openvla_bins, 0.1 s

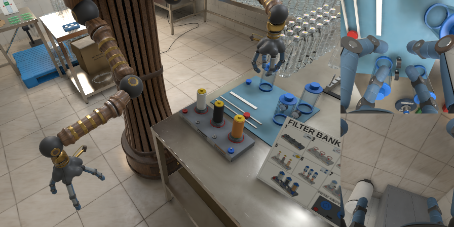R -427 329 1055, 8 72 69, 26 65 -71, 195, tips 0 -110 179, 109 0 179, 0 109 179, -109 0 179. L 502 -231 1192, 9 73 68, 5 -68 73, 52, tips 0 36 178, 35 0 179, 0 -35 179, -36 0 179. Base. Camera 924, -8 -72 -69

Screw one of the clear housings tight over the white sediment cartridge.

128 128 128 128 128 128 255 128 128 128 128 128 128 128 128 128 128 128 128 140 114 140 129 127 129 68 128 128 128 128 128 128 128 128 128 128 128 128 128 128 128
